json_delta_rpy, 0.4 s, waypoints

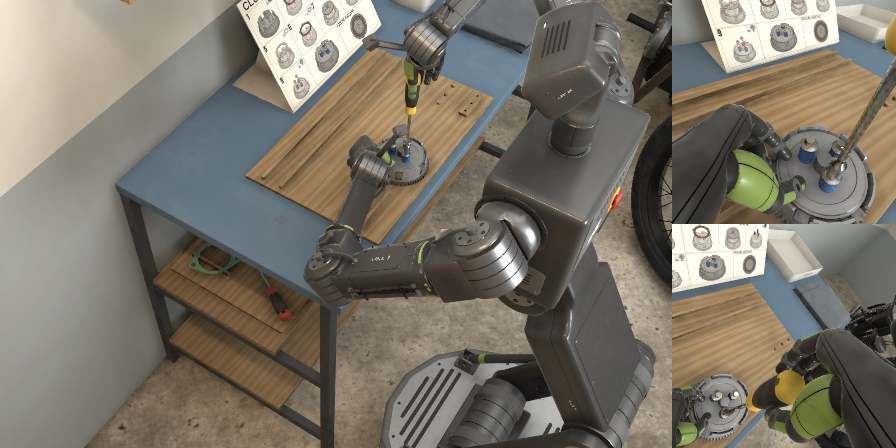R 405 -209 273, 1 0 -100, 41 -91 0, 34, tips 14 23 124, 22 74 126, 4 69 125, -13 66 122, -27 68 109. L 442 -182 57, -21 -62 -76, -94 33 -1, 10, tips 19 -28 124, 17 -63 125, 7 -44 73, -10 -41 65, -21 -39 59. Base. Camera -167 980 1434, 34 -53 -78, -84 -55 1

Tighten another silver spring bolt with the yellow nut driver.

{"right": {"position": {"x": -0.5, "y": -1.2, "z": -0.2}, "rotation": {"roll": -0.5, "pitch": 0.3, "yaw": 51.0}, "grip": 0.50, "thumb": {"thumb_x": 1.0, "thumb_y": -8.5, "thumb_z": 0.0}, "index": {"index_x": -0.5, "index_y": 4.4, "index_z": 0.0}, "middle": {"middle_x": 0.0, "middle_y": 9.3, "middle_z": -0.1}, "ring": {"ring_x": 0.0, "ring_y": 12.2, "ring_z": 0.1}, "little": {"little_x": 0.0, "little_y": 13.5, "little_z": 0.1}}, "left": {"position": {"x": -1.0, "y": 2.4, "z": -10.1}, "rotation": {"roll": 1.2, "pitch": 0.4, "yaw": 0.2}, "grip": 0.14, "thumb": {"thumb_x": -3.4, "thumb_y": 0.9, "thumb_z": 0.2}, "index": {"index_x": -1.4, "index_y": -3.4, "index_z": 0.9}, "middle": {"middle_x": 0.0, "middle_y": 0.0, "middle_z": -0.2}, "ring": {"ring_x": -0.1, "ring_y": -0.1, "ring_z": -0.8}, "little": {"little_x": 0.0, "little_y": 0.0, "little_z": -0.2}}, "base": {"forward": -0.1, "left": -0.1, "turn_left": 0.0}}
